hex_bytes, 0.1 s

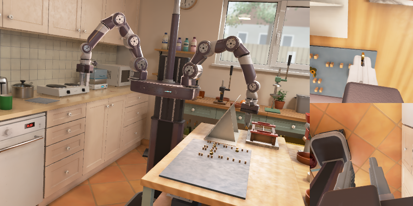R -427 224 1688, 0 100 0, -93 1 37, 27. L 571 343 1505, -2 100 0, 89 1 -46, 3. Base. Camera 486, 2 18 98, 100 -10 0

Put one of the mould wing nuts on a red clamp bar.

800800800800800800B7293F8828037F67FB6AAFEF800800800
